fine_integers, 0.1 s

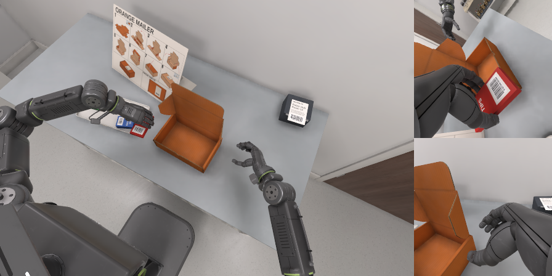R 525 -212 172, -3 77 -64, 99 12 9, 44, tips 13 11 104, 18 67 106, 3 68 105, -10 68 102, -24 70 92. L 469 169 144, 20 2 -98, -14 99 -1, 49, tips 12 -9 104, 18 -71 106, 4 -71 106, -10 -67 102, -23 -66 91. Base. Camera 265 -208 851, 35 16 -92, 47 -88 2
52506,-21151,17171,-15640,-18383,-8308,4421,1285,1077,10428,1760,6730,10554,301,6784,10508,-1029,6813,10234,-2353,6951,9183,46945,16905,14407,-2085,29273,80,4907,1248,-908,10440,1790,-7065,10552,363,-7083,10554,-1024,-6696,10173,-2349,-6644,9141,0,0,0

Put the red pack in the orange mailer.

52492,-21171,17178,-15637,-18370,-8300,4453,1289,1086,10429,1760,6736,10551,285,6794,10512,-1071,6765,10212,-2351,6966,9181,48275,6653,14243,-1871,29251,-45,3440,1302,-3203,10040,1746,-5792,10445,385,-6192,10420,-1019,-6508,10162,-2342,-6630,9141,-9,-4,-1
